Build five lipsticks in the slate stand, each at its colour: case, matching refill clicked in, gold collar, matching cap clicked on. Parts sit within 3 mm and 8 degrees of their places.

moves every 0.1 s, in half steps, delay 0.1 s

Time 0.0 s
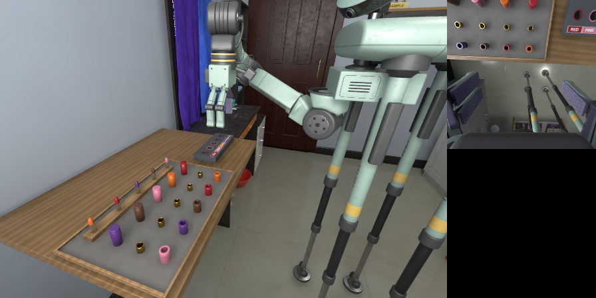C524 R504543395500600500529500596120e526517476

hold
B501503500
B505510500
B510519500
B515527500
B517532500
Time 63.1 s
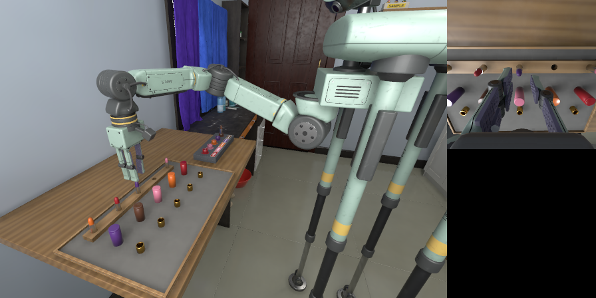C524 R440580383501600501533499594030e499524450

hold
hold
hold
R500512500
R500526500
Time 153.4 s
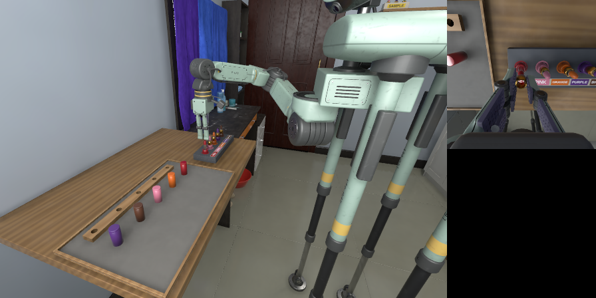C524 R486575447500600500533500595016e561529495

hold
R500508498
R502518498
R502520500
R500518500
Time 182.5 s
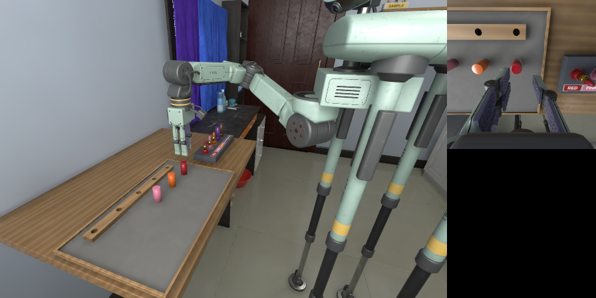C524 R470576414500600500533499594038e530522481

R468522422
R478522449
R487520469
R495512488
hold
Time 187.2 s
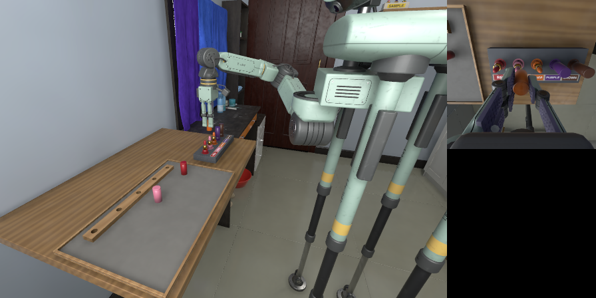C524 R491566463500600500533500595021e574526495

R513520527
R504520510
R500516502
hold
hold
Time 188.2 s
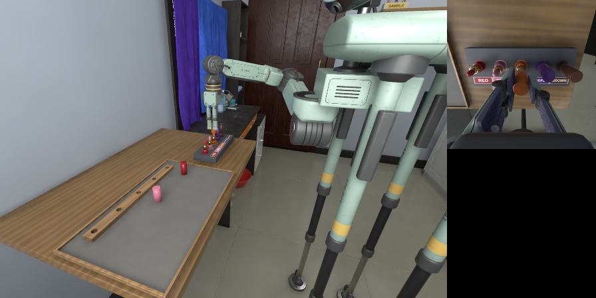C524 R494573471500600500533500594021e579530496

R500512500
hold
hold
R500504500498500500500
R500508500
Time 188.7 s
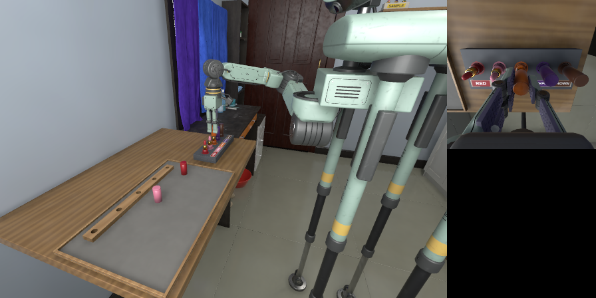C524 R494576471500600500533500594021e579532496

R500514500
R500518500
R500520500
R500518500
R500518500
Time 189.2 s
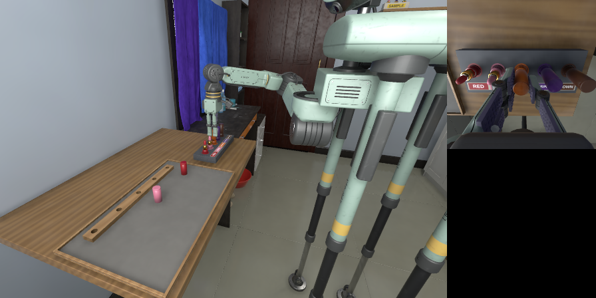C524 R494581471500600499533501594021e580534497

R500518500
R500514500
R500516498
hold
hold
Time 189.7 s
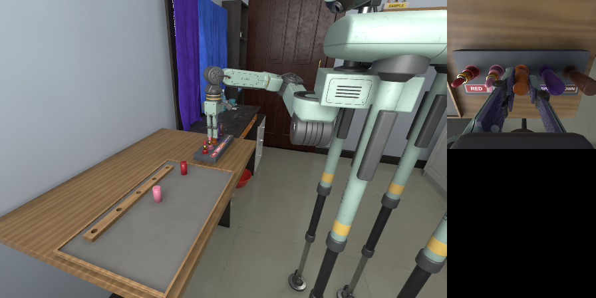C524 R494582471500600500533500594021e580535497

R500510500
R500502500
hold
R500502498
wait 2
R500502500498500498516
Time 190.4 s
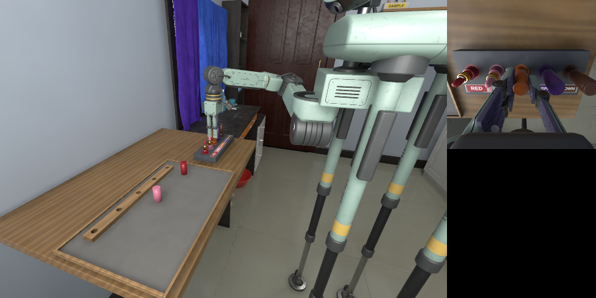C524 R494582471500600500533500594021e580535497

hold
R498500500500500500500
hold
hold
hold
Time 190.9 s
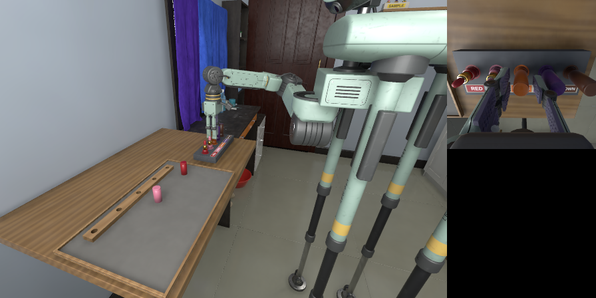C524 R494582471500600499533501594037e579535497

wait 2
R500486500
R500468500
R500444498
R496432490
R482446457
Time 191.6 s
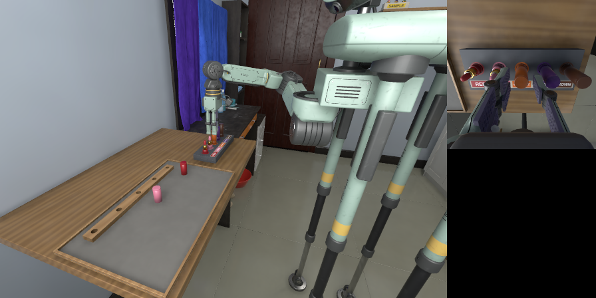C524 R494576471500600499533501594038e579532496

R468474422e446462489
R461492404
R461500404
R459504402
R459506402
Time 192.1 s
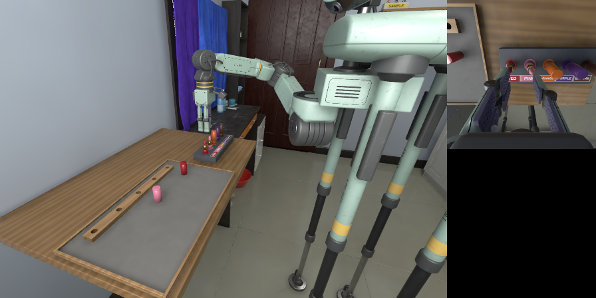C524 R486568451501600500533500594037e564523493

R461506404
R461508402
R459510402e407506470
R460510406e409514468
R460510406e414504458
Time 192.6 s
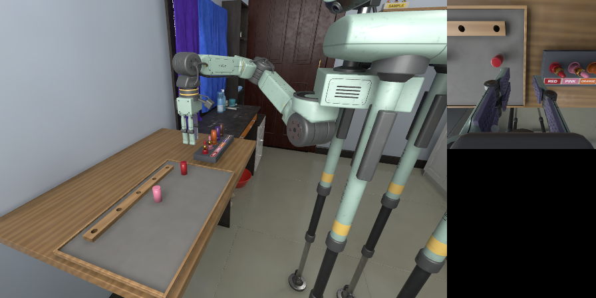C524 R474570421501600499533500594037e535520483

R460510406500500502500
R459510404e415510446
R460512406e413528444
R461516404
R462520406
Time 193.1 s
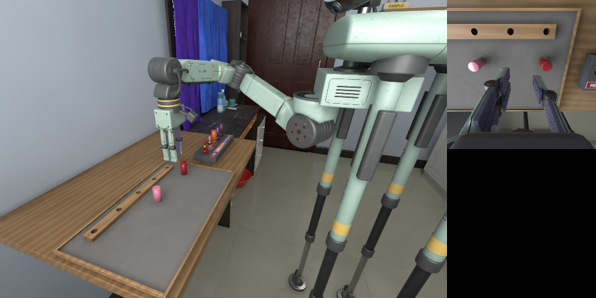C524 R463573395501600500533500594038e512523467

R466524416
R470530426
R480530455500500502500
R491528480
R496518494
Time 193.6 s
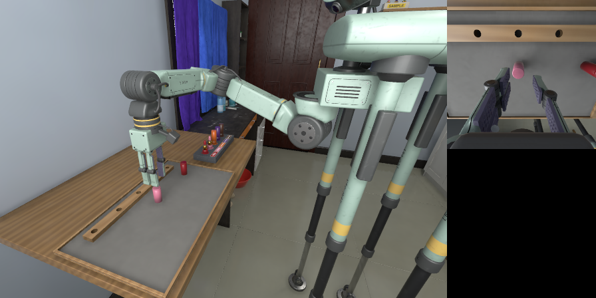C524 R456580377501600500533500594038e502525455

hold
hold
hold
hold
R500510502
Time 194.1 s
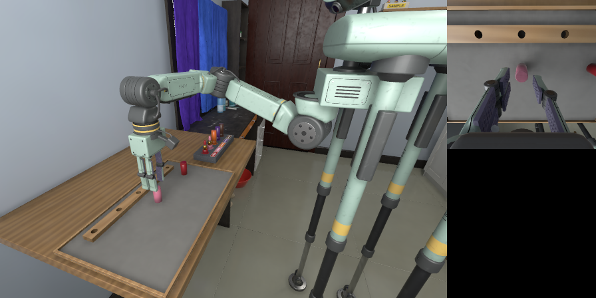C524 R456582376500600500533500594037e501526455

R500522502
R500532500
R500536500
R500532500
R500526500
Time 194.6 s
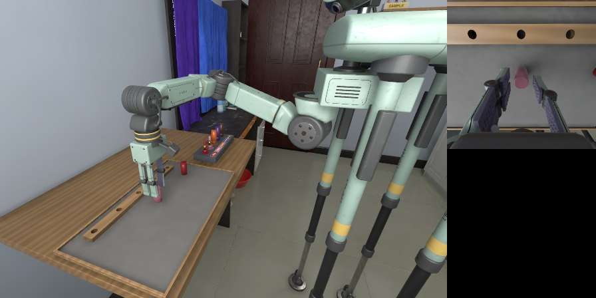C524 R456589377500600500533500594038e500530456

R500514500
R500504500
hold
hold
R500500500500500500475
hold
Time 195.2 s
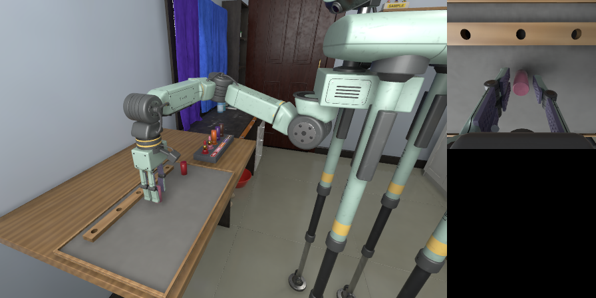C524 R456592377500600500533500594038e500531456

hold
hold
hold
hold
hold
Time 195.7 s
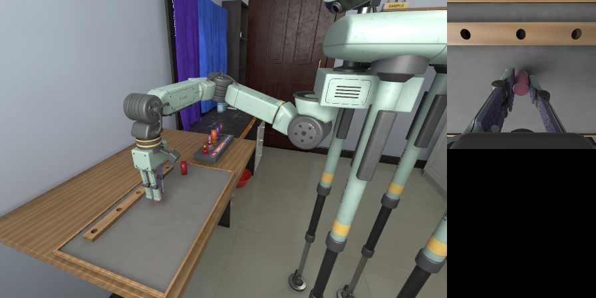C524 R456592377500600500533500594022e500531456

hold
hold
hold
R500492500
R500478500
R505464514
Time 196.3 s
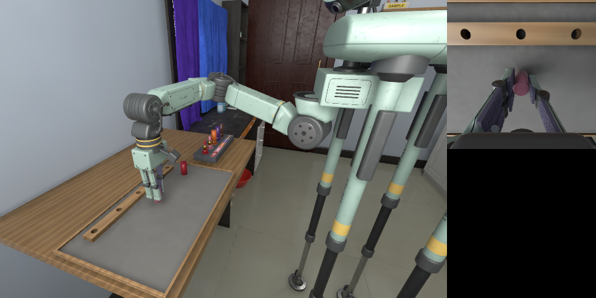C524 R456591377500600500533500594021e500530456

R516456539
R527454563
R534462580
R538468590
R541472596
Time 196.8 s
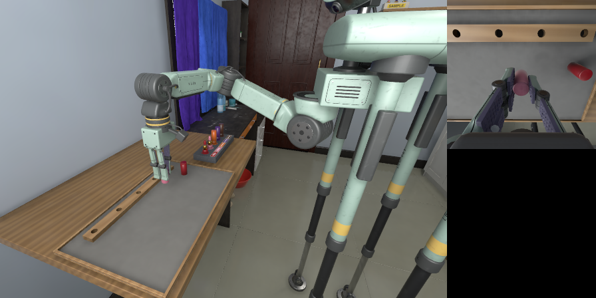C524 R461580389499600499533501594021e509526466

R542474594
R540476594
R540478594
R541478596
R541478596e584504542
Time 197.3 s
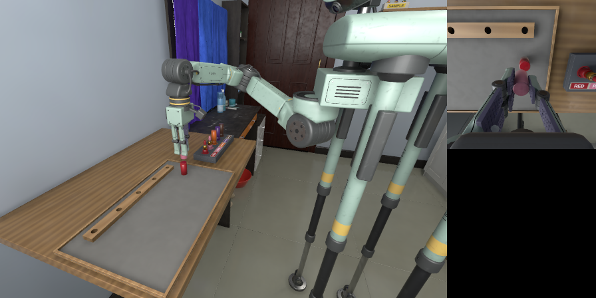C524 R472573415499600499533501594021e530526483

R541480596e584504536
R540482594
R539484596e591496524
R540488594e591482514
R538490590e582496512
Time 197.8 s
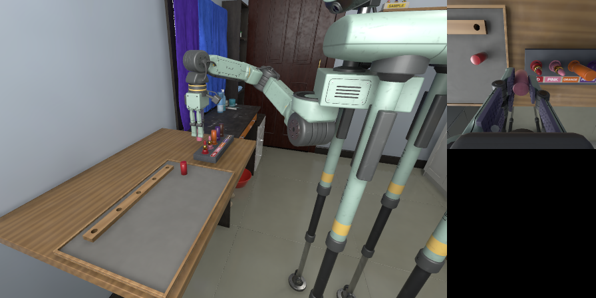C524 R483568441500600499533501594021e555527493

R532500576e562512511
R523514555e542518508
R513520529
R504520510
R500516502
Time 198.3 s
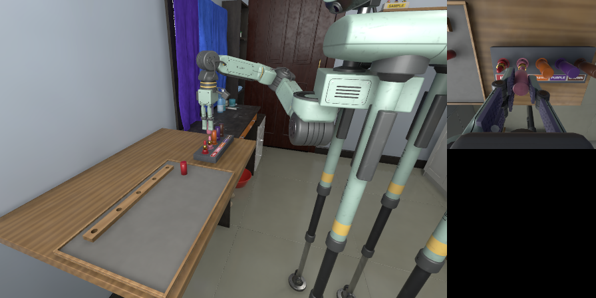C524 R490570459500600500533500594021e570530496

hold
hold
hold
R500510500
R500522500
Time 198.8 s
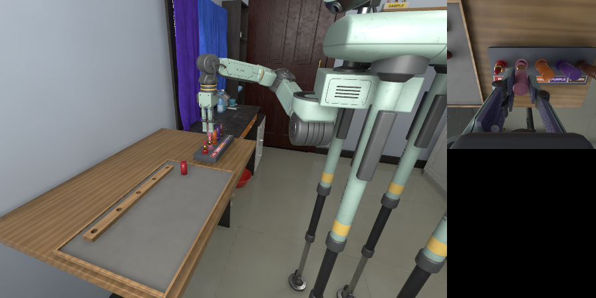C524 R490571459500600500533500594021e570531496

R500526500
R500522500
R500512500
hold
hold
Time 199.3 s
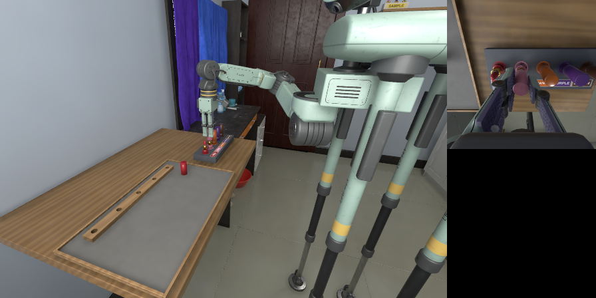C524 R490577459500600500533500594021e570533497

R500504500
R500508500
R500514500
R500518500
R500520500
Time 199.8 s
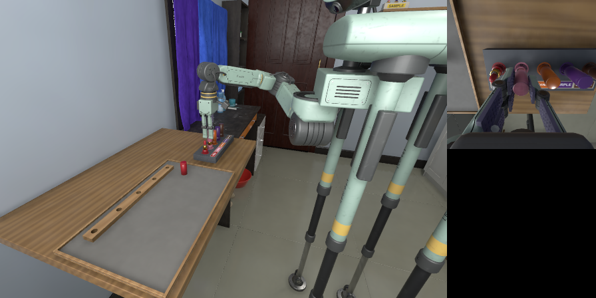C524 R490579459500600500533500594021e570534497

R500520500
R500518500
R500516500
R500516500
R500518500
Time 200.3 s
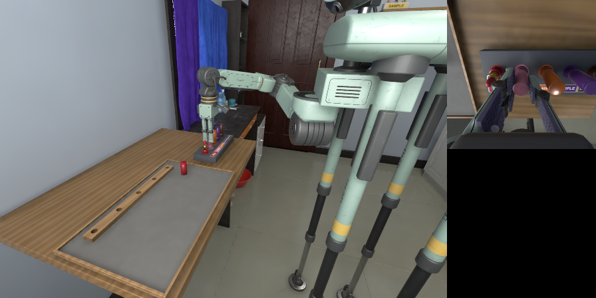C524 R490582459500600500533500594021e571536497

R500518500
R500516500
R500510500
R500502500
hold
R500502500
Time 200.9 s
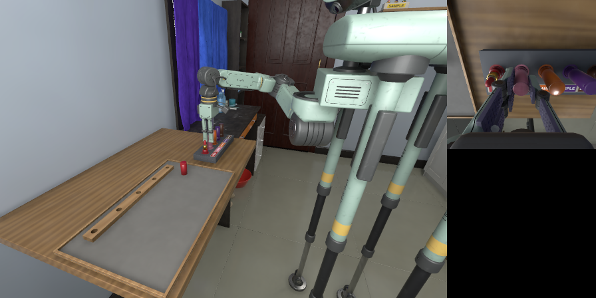C524 R490582459500600500533500594021e571536497

hold
hold
R500502500500500500517
hold
hold
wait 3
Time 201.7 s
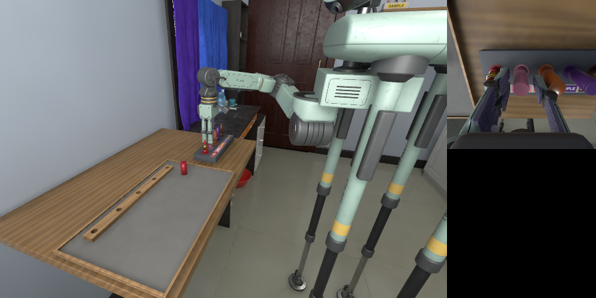C524 R490583459500600500533500594038e571536497

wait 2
R500486500
R500470500
R500450500
R496436494
R485438469
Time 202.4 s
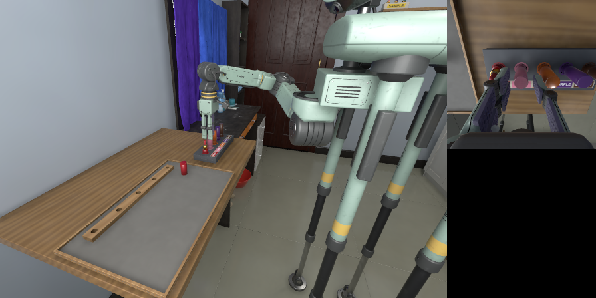C524 R490576459500600500533500594038e570533497

R473452443
R462482424e433464481
R458512418e429476481
R458526414e423490480
R460532416e423494476
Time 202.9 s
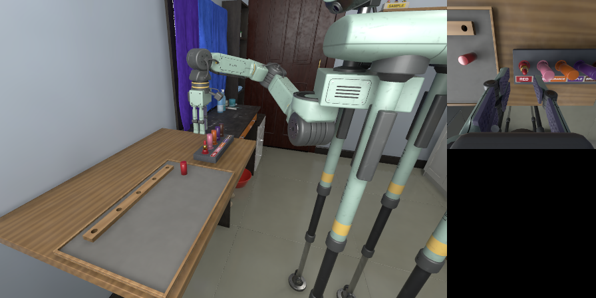C524 R481569441500600500533500594038e552524491

R460534416e425496474
R460536416e423498470
R464534426
R469534436
R478530457
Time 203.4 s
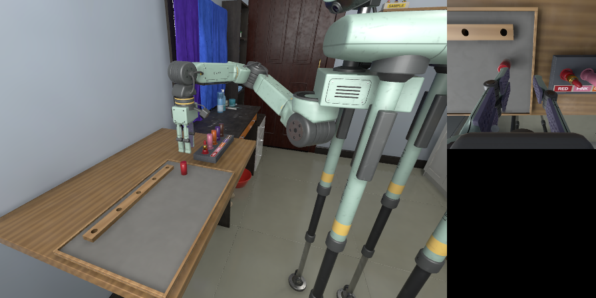C524 R471578419500600500533499594038e532523483

R487524477
R496512492
R500504498
hold
hold
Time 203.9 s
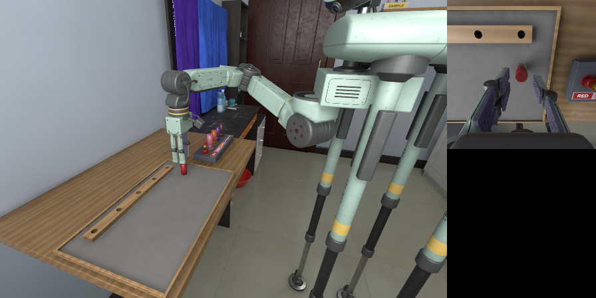C524 R469582414500600500533500594038e529525482

R500510500
R500522500
R498532502
R500536502
R500534500
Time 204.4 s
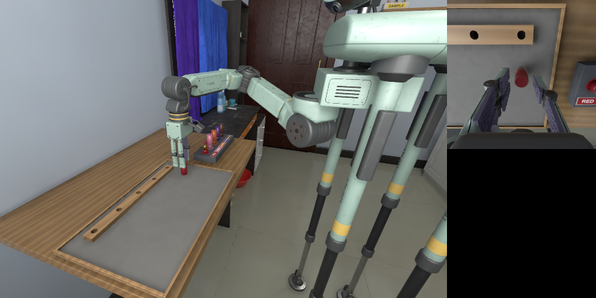C524 R469587415500600500533500594038e529527482

R500526498
R500514500
hold
hold
hold
R500500500500500500474
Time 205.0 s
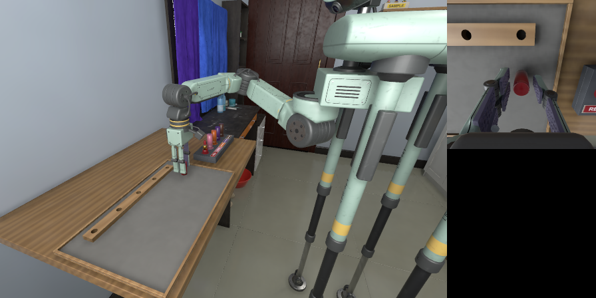C524 R469592414500600500533500594038e528529483

hold
hold
hold
hold
hold
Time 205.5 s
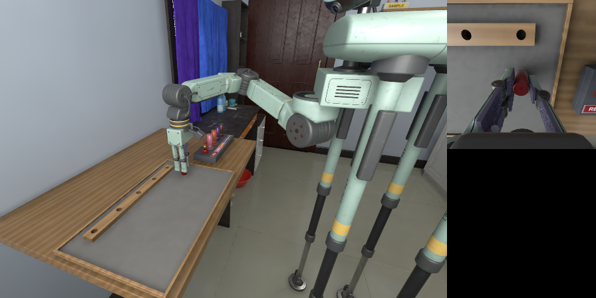C524 R469592414500600500533500594022e528529483

hold
hold
hold
hold
R500492500
R502480500
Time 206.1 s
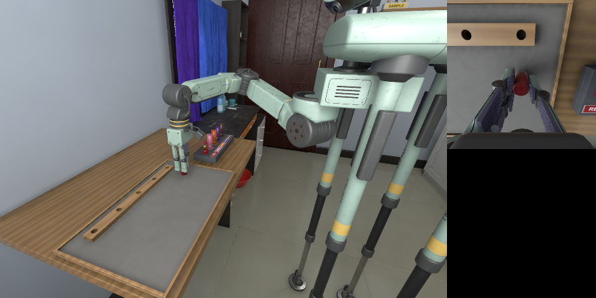C524 R469592414500600500533500594021e528529483

R507466512
R518458535
R527450553
R533444566
R537442572
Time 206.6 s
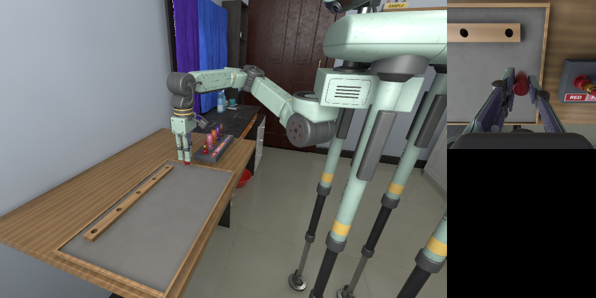C524 R472582421499600500533500594021e536526486

R539444572
R538448574
R538458574
R533480562e554500511
R522504541e538504508
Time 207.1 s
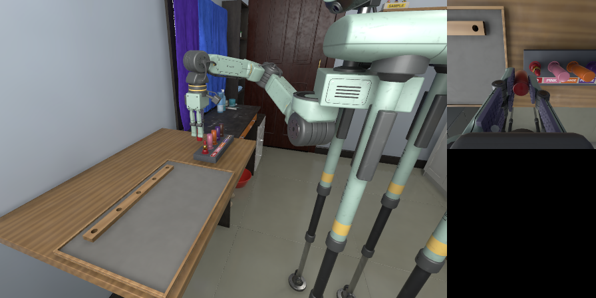C524 R483568441499600500533501594021e556524492

R513518523
R504522510
R500516502
hold
hold
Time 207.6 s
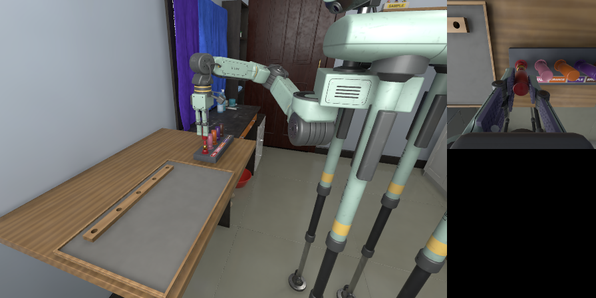C524 R486571447500600500533500594021e561526494

hold
R500510500
R500522500
R500526500
R500522500
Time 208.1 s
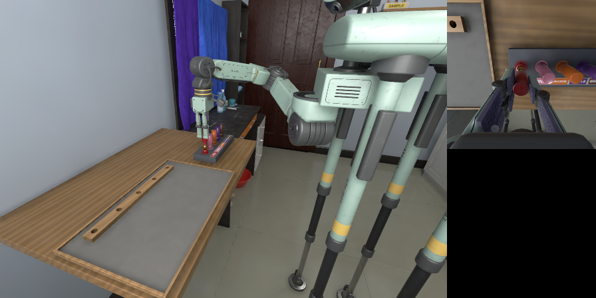C524 R486574447500600500533500594021e561528494

R500512500
hold
hold
R500504500
R500508500
R500514500
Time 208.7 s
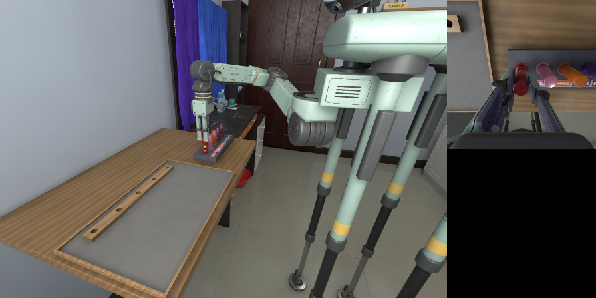C524 R486576447500600500533500594021e561529495

R500518500
R500518500
R500518500
R500518500
R500518500
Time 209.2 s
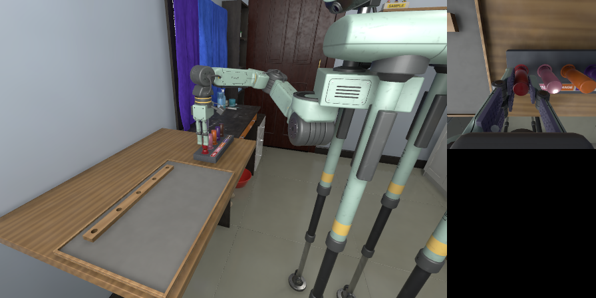C524 R486581447500600500533500594021e561531495

R500514500
R500516500
hold
hold
R500508500
R500502500
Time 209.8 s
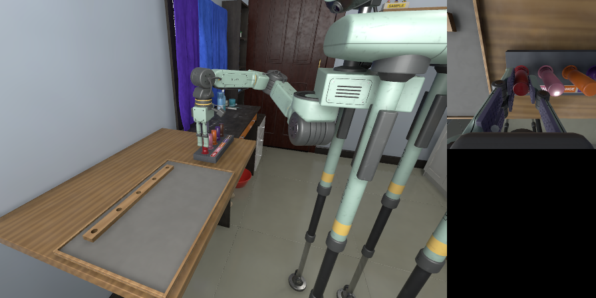C524 R486582447500600500533500594021e561532496

R500500500
hold
hold
R500500500500500500516
hold
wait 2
